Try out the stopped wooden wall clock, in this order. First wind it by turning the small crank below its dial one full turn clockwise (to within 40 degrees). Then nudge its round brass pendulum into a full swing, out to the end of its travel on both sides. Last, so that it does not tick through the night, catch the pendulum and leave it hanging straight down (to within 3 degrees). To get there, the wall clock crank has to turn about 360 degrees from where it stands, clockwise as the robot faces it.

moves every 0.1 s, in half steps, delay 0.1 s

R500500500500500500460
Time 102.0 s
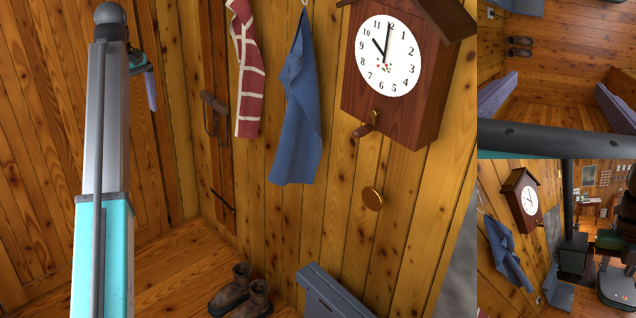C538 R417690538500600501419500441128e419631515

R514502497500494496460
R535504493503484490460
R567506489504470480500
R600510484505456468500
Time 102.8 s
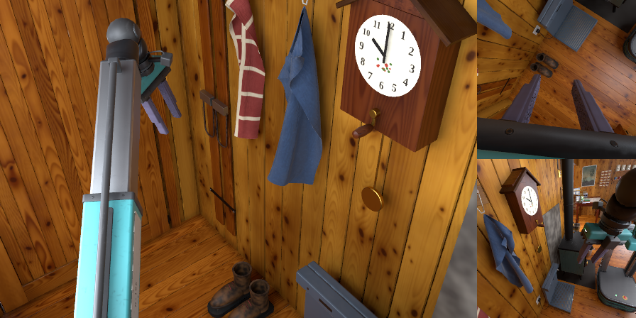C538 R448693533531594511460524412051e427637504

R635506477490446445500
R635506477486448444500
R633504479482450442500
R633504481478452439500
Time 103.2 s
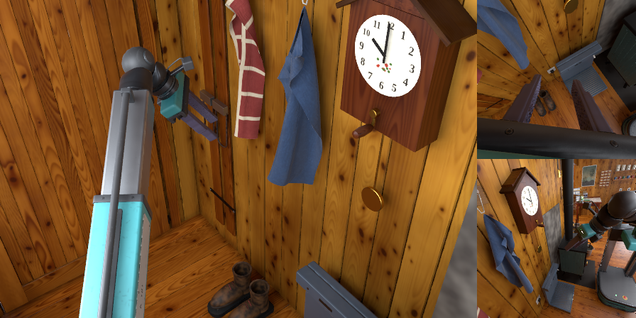C538 R477695528558578522506522403051e434648492

R631502479474454439500
R629502479472458439500
R629502481468460438500
R625502480466462438500
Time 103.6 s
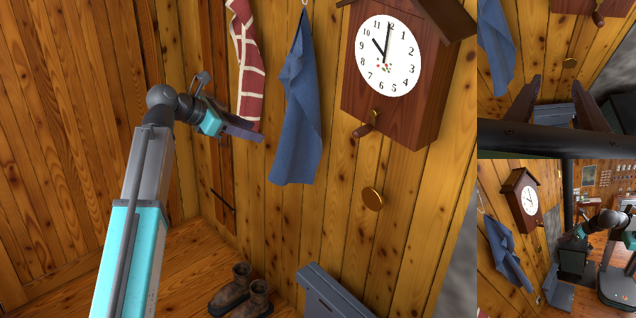C538 R504695524579553532542493409051e445664480

R623500480464464438500
R619500480460466438500
R616502482458468437500
R612502481458468437500
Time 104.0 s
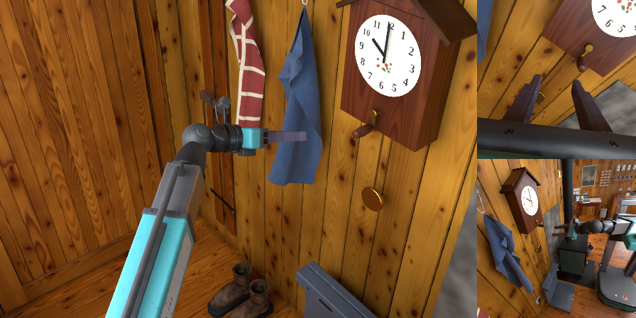C538 R530695520587525543550448430051e462681468

R604502482460472442500
R592502483461476448500
R571502489468482459500
R549502493477488470500
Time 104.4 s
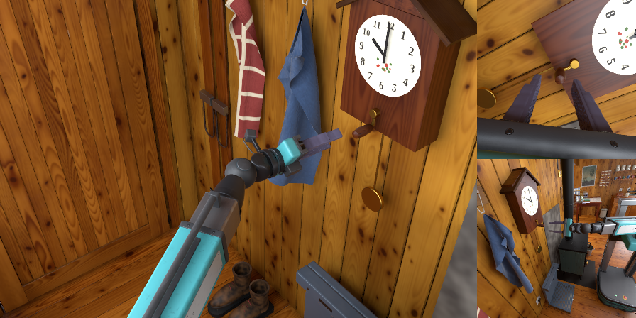C538 R553696516583503556530413461051e485697454

R526500497488494483500
hold
hold
R502500500
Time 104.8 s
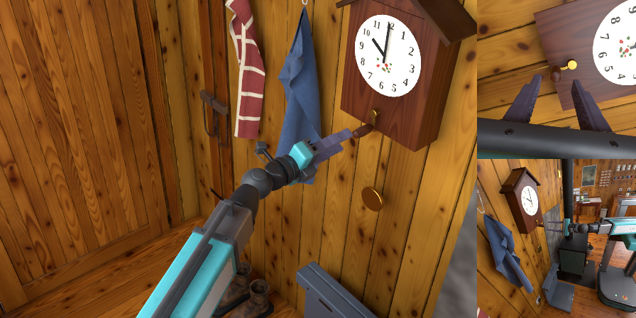C538 R556696516581500559524409467051e489699453

R513500507500498500500
R528502519
R541504528
R547504535
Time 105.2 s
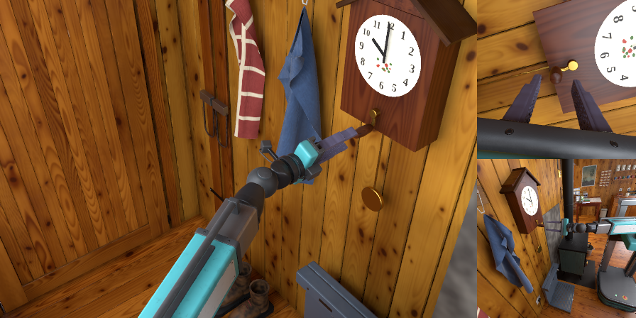C538 R560696519581500559524409467051e491699454

R549502537
R547500533
R536500526
R522500518
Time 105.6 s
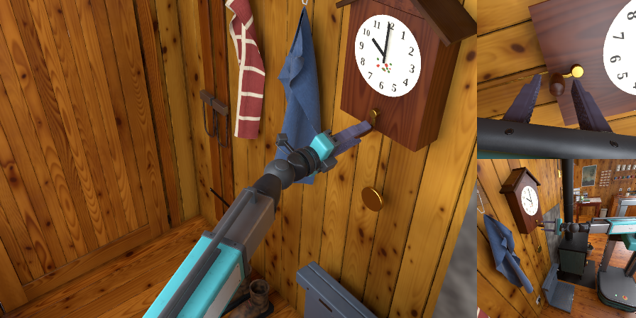C538 R570697526581500559524409467051e501699462

R511500509
hold
hold
hold
R500500500500500500460
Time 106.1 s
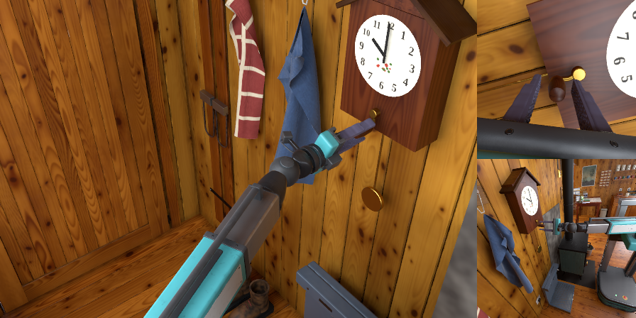C538 R572697528580500559524409467051e504699464

R500500500500500500460
R500500500500500500460
hold
R500500500500500500465
hold
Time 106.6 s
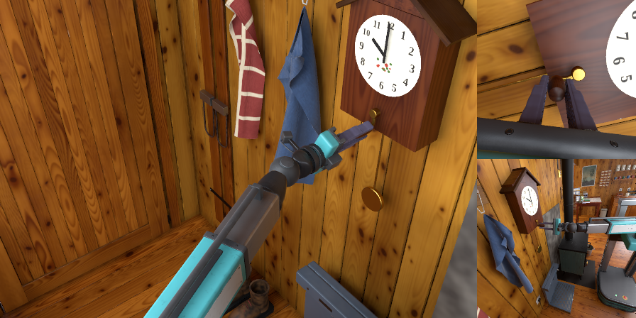C538 R572696528580500559524409467027e504699464

R498500502504500504500
R495500506513500509500
R491498511528500521500
R488496517543498532500
R484492520556498540500
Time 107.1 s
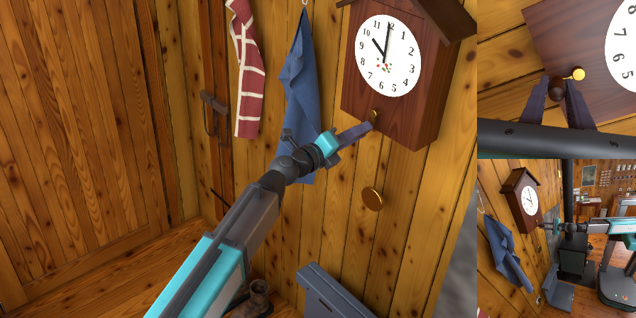C538 R572696529581500559531415458027e503699465

R484486522566498547500
R484480522571500551500
R484474520573500554500
R486470517575498552500
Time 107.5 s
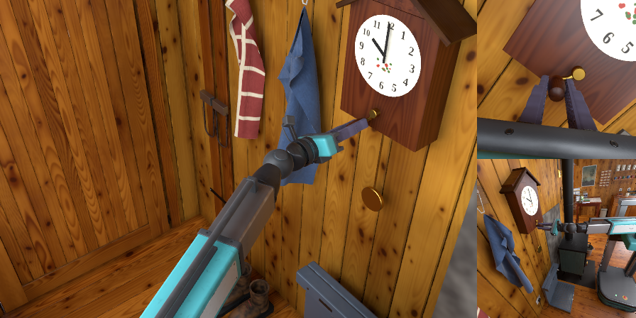C538 R569694533581501559553456428027e501697469

R491464513577498552500
R493462507577500554500
R498460502577500554500
R503458494575500552500
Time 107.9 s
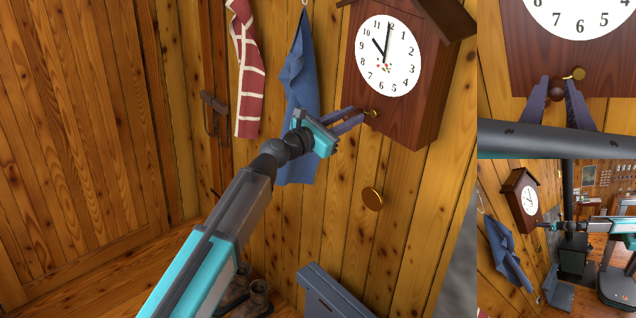C538 R566689536580501560558523422027e499691472

R507456489575502552500
R512458483577502554500
R514462477577502554500
R517470474575502552500
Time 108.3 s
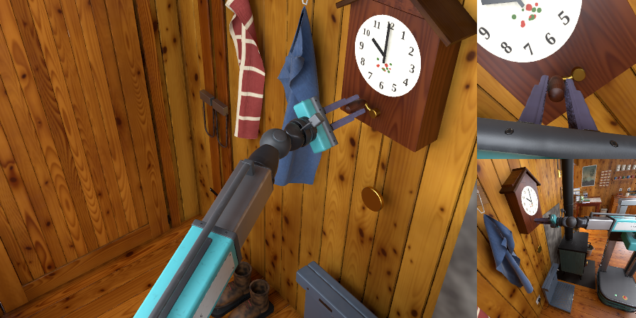C538 R567681535580501560535580452027e500685470

R521476472575502552500
R523482468575502554500
R524490466573502554500
R524496466571502551500
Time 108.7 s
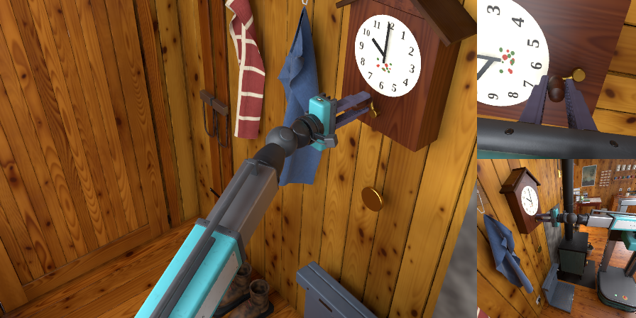C538 R570677530580500560496600504027e503682466

R524504466569502551500
R523510468567502551500
R521516470565504551500
R521522472563504549500
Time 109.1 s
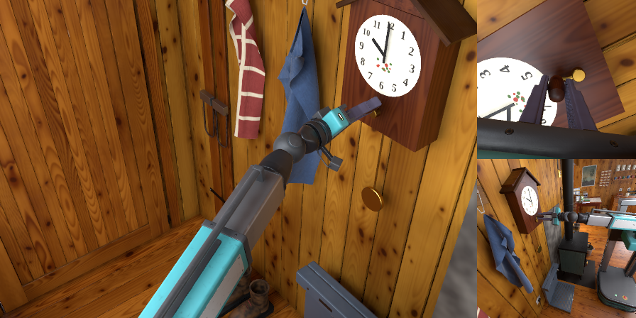C538 R574677525579499561461576552027e506683461

R519526476563502549500
R514530479562502546500
R512534483560502546500
R509536489558502546500
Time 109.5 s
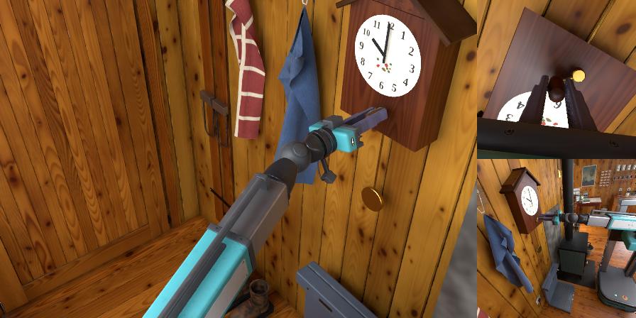C538 R577680521580499560442527577027e508686458

R505538492556500546500
R502538498556500544500
R500536502556500544500
R495536508556500544500
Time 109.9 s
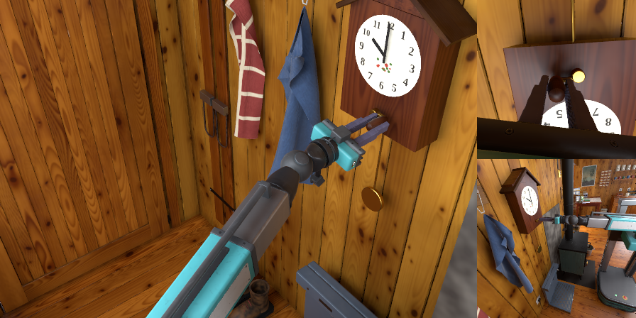C538 R578686520580499560442472577027e509691457

R493534511554500544500
R490532515554500544500
R486530519556500544500
R484526522558498544500
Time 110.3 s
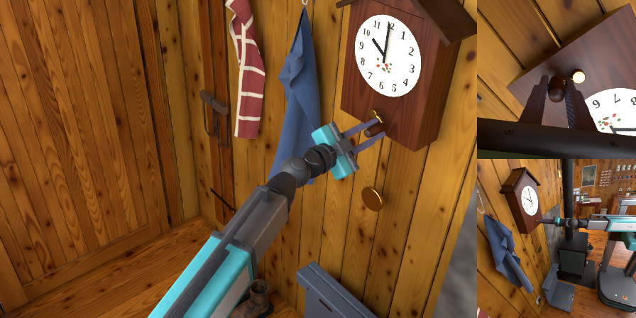C538 R577691521581499559459428555027e508695458

R481522526558498544500
R479516528554498542500
R479512528551498537500
R481506524541498530500
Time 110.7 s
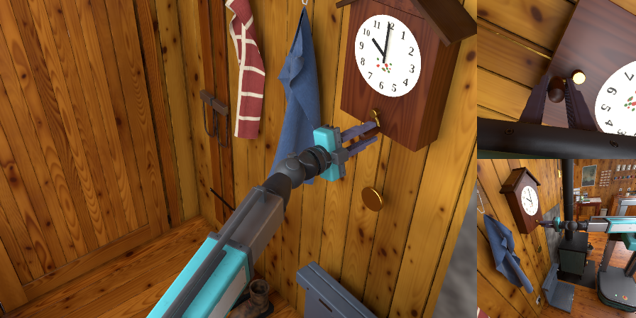C538 R575695524581500559487403518027e506698462

R484502520528498521500
R488500515517498512500
hold
hold
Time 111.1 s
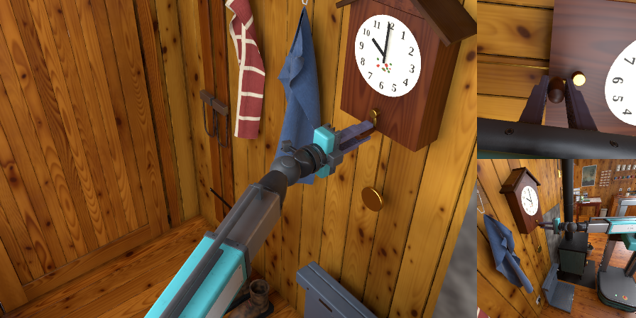C538 R573696527581501559505400495027e504698464

hold
R493502505498498498524
hold
R492502503
R488502501
R477502486
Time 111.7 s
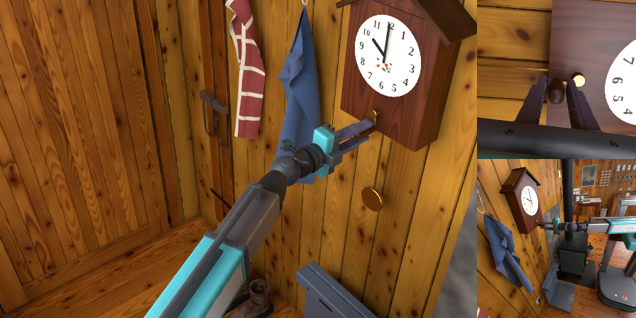C538 R572696527580500559505400494044e503698464

R461504470500500500500
R436518455503500508500
R426540454506500521500
R447578483503502528500
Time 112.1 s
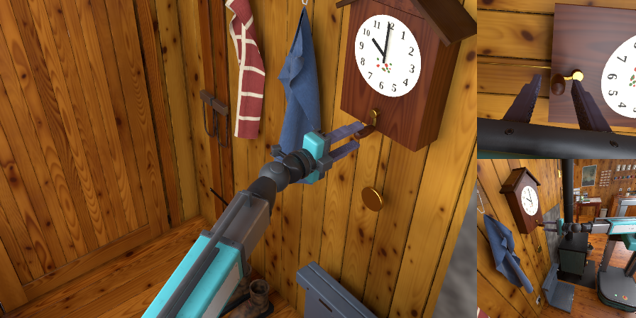C538 R564698522580502560507400494051e496699458

R478610518497502532500
R502626544491500527500
R511622551488500521500
R513618552487500513500
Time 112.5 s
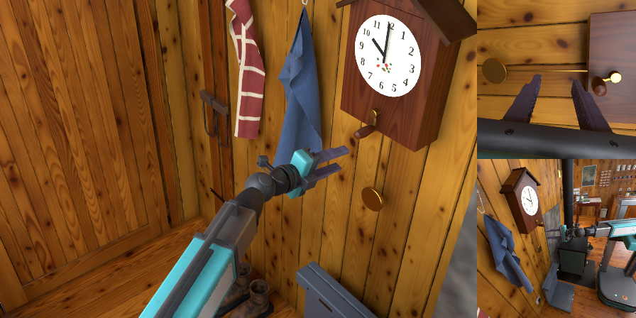C538 R557718523579518559527404495051e491707459

R513618554485498509500
R514616556483496504500
R516612556482494502500
R517610554482494498500
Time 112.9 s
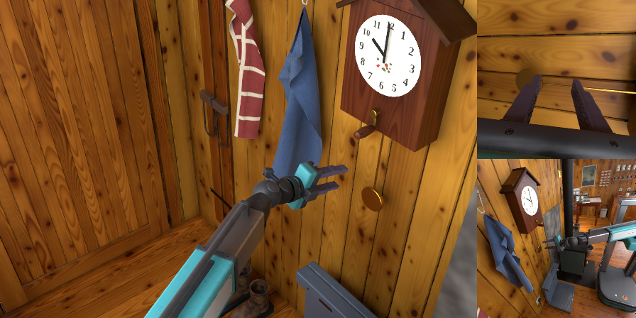C538 R560743534577530557533406505051e496721472

R519604552482494494500
R516584542485494492500
R511558529488496495500
R505528515
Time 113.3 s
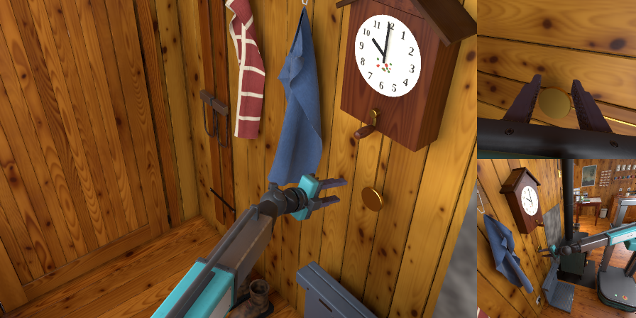C538 R564765545576534556529406518051e501737483

R501508506498498500500
R500500500
hold
R500500500500500500460
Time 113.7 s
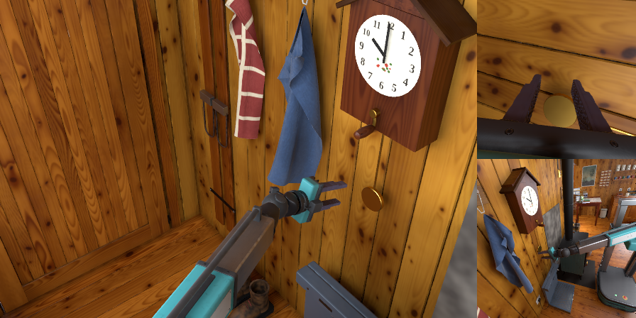C538 R565769547575534556527406521051e502740485

R508498505500500500460
R519498512500500500460
R536500522500500500460
R550500527500500500476
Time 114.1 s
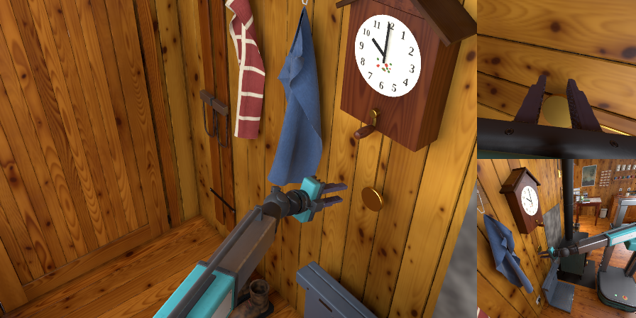C538 R567768548575534556527406521024e503740486

R554500522
R550500507
R541500488
R539498468
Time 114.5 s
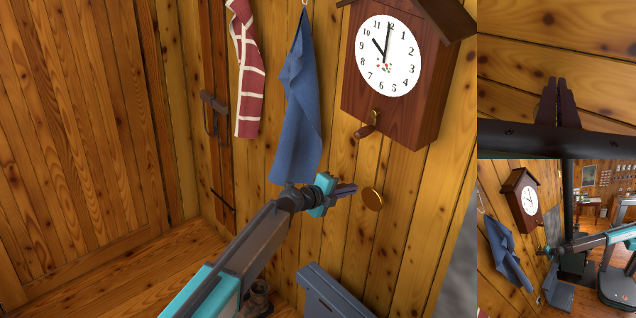C538 R577769552575534556527406521000e513740491

R539498452
R542494444
R542492444
R540490446
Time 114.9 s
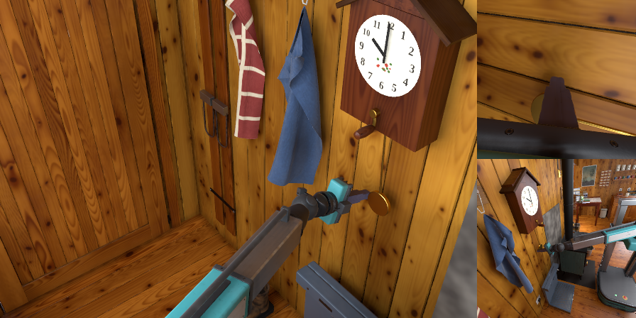C538 R586768543575534556527406521000e520740483

R535488453
R528488463
R515492473
R502498480
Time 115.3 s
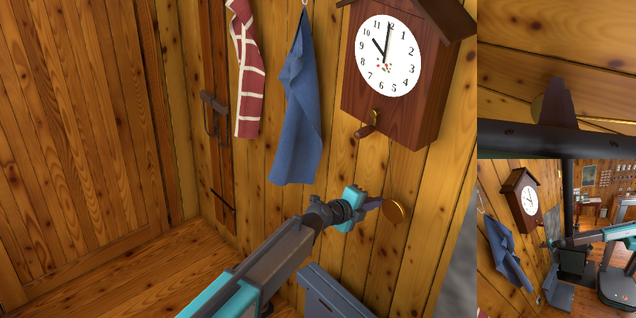C538 R593766534575534556527406521000e526738474

R484500478
R473498465
R477498447
R493498431
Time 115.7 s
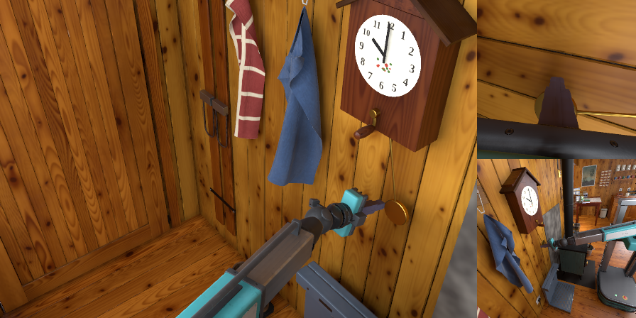C538 R591766530575534557527406521000e524738469

R520498426
R545502428
R565500436
R571498453
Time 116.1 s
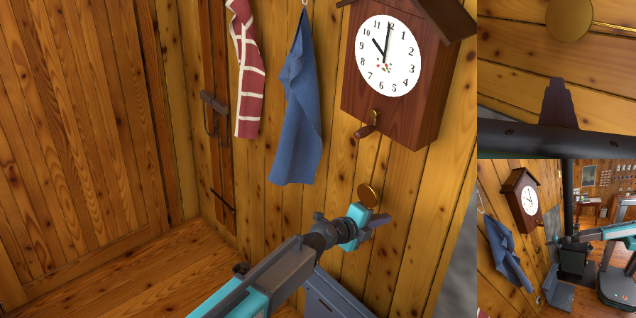C538 R595766514575534556527406521000e526737456

R568498483
R558500506
R533500511
hold
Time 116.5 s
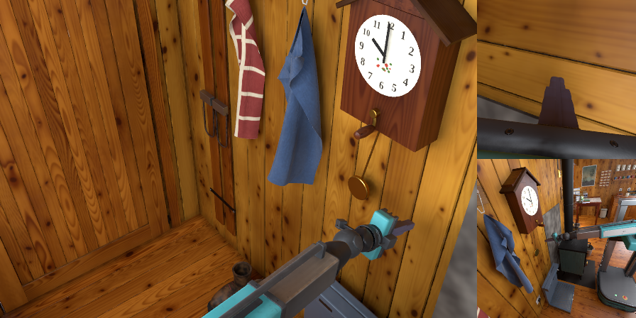C538 R609765509575534556527406521000e539737452

R500500500
hold
hold
R481504530
